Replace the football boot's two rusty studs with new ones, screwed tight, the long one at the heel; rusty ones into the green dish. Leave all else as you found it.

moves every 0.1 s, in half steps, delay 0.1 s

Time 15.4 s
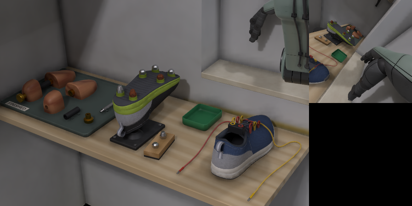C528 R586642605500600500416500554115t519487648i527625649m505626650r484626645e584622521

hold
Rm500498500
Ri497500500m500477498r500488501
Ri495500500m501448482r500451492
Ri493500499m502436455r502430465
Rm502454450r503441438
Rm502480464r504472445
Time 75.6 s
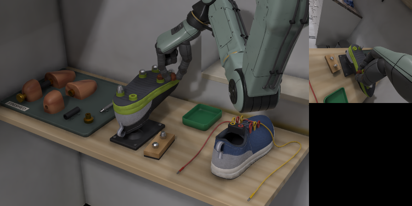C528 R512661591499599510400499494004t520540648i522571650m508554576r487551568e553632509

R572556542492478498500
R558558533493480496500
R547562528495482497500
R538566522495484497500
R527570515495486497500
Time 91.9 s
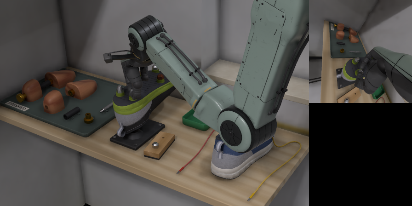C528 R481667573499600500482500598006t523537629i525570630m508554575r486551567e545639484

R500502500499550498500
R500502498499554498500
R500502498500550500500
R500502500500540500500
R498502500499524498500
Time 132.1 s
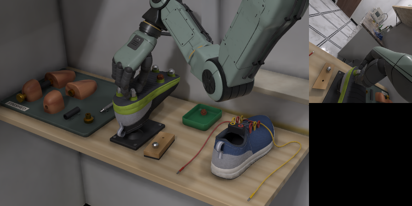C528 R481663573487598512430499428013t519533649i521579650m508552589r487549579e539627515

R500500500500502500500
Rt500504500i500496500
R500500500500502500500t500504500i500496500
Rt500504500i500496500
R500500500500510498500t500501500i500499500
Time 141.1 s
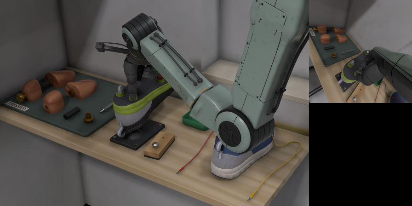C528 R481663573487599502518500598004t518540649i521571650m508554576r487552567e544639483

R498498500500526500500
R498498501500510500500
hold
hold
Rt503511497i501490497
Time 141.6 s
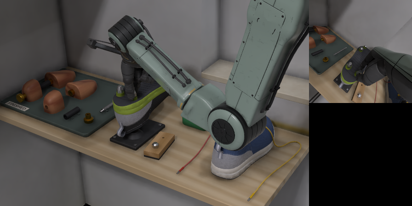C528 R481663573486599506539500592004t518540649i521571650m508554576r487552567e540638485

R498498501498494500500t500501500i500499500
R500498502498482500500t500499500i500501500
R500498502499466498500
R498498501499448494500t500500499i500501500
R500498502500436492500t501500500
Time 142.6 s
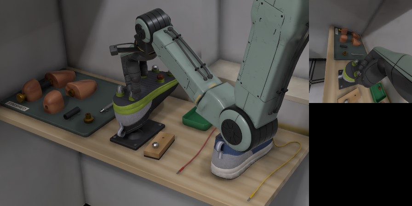C528 R481663573496600498464500593014t518532649i520579650m508553579r487550572e546639484

R498500500506432491500i500499500
R499500498508432492500m500500503r500500503
R499500498510430494500
R500500498509430496500
R500500498509428496500m500500503
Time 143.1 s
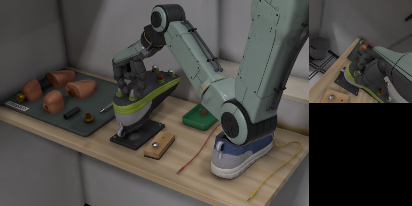C528 R480663573503600506414500551013t519533649i520579650m508552586r487548579e547638489

R502502499509426498500
R502504499506424499500m500500503
R502502499506428499500
R502502500504442501500
R502502500502462500500
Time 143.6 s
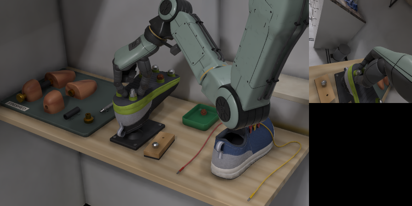C528 R481663573497599515401499484013t519533649i520579650m508552590r487548579e545635500

R502500500500482500500
hold
hold
Rt500502500i500499500
R498500500500502498500t500505500i500495500
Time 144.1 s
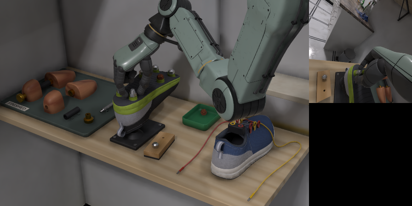C528 R481663573494599515406499467013t519533649i520579650m508552590r487548579e544633504

Rt500505500
R500500498500502500500t500505500i501495500
Rt500505500i501495500
R500500500500506500500t500499500i501495500
R500500500498520500500t500504499i500496499m500500499
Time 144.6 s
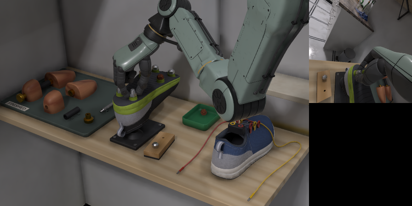C528 R481663573494599515405500469005t519539649i521573651m508552590r487548579e544633504

R498502500498538500500t501511496i501490496m500500497r500500498
R498502500496556499500t502519494i502484494m500499496r500500496
R500500502494570501500t503520494i503483494m500500496
R500498502491574502500m500500496r500500496
R500498502491572502500i503483494m500500496r500500497
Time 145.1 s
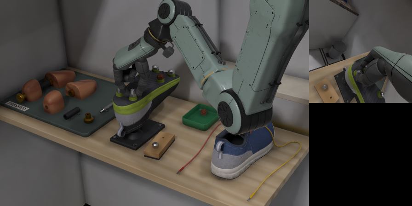C528 R481663573502599511401500516003t518540648i521572650m508552586r487548576e546636496

R500500502491570504500t504518494m500500496r500500497
R500500502490572506500m500500496r500501497
R500498502492572506500
R500498500492570506500m500500496r500501497
R500500500494568509500
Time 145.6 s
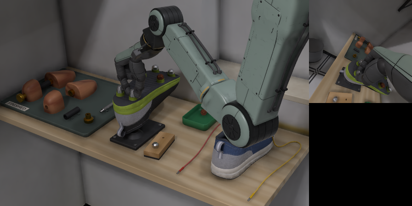C528 R481663573501600500434500575003t519541648i522572650m508552580r487549571e547639487

R502500500496568509500m500501497r500501497
R502498500496568509500
R500498500498568510500
R500498498500570510500m500501499r499501499
R500498498500570510500
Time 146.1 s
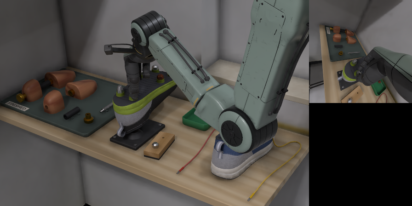C528 R481663573491600499493500600003t518540648i522572650m508553576r487550568e546639483

R500498498500560508500
R499498498501546504500
R498498500500526502500
R498498500500508500500
hold
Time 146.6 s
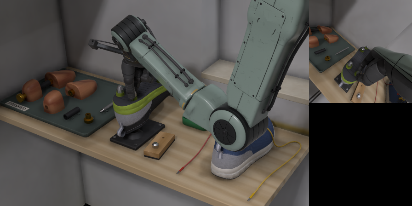C528 R481663573486599505534500594003t518541648i522572650m508554576r486551567e541638484

R498498501500500500500t506518494
hold
Rt505516495i502485495
Rt502507498i501494498
R500498500500496500500t499500500i501500500
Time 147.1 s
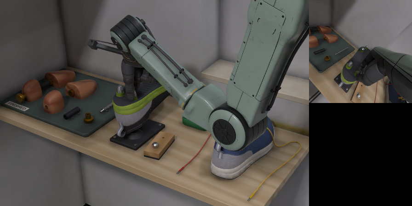C528 R481663573486599505535500594004t518540648i521572650m508554576r486551567e541638484

R500498502498484500500t500499500i500501500
R498498501499470498500
R500498502499454496500t500500499i499501500
R500498500499440494500t501498500i500502500
R500498500500434492500t500495500i499505500m500500502r500499502
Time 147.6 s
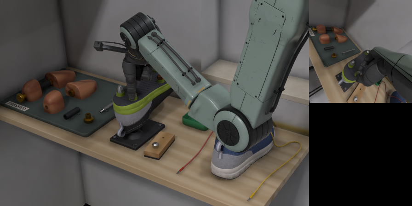C528 R481663573488599500507501600007t518538648i521574650m508554576r486551567e543639484

R498500501502432490500t501495500i499505499m500499506r500499506
R498500501504432491500t501497500i499504500m500497507r500499508
R498500500504432491500i500501500m500500506r501499507
R499500498506430491500m499501505r501499506
R499500498508428492500m499501505r501499504
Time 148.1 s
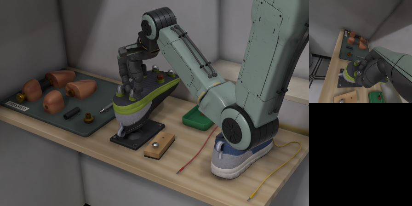C528 R481663573499600499445500584014t519533648i520580650m508552583r486550576e547639485

R499500498508430492500m500500503r500499503
R500500500508430492500m500500503
R500500498510430494500
R500500498509428498500m500500502
R502502499509426498500
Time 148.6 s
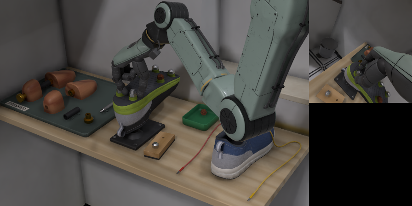C528 R480663573503600509405500531014t519533648i521579650m508553588r487548579e547638491

R502502499508424500500m500500501
R502502499506428499500
R502502500504440501500
R502502500502458500500
R502502500500480500500
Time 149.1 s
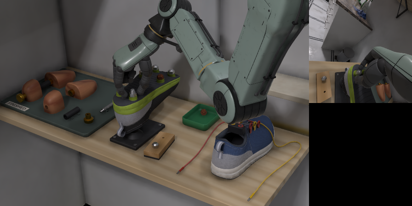C528 R481663573494599516405499468014t519533648i521579650m508553589r487548579e544634503

R500500498
hold
hold
Rt501502500i500498500
R500500500500502500500t500504500i500495500
R500500500t500504500
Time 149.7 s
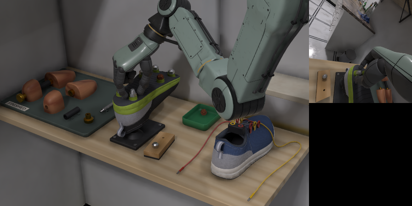C528 R481663572493599515407499464013t519533648i521579650m508553589r487548579e544633505

R500500500500502500500t500504500i500495500
Rt500504500i500495500
R500500500500502500500i500495500
Rt500499500i500499500
R500502500500506498500t502516495i503483494m500500498r500500499
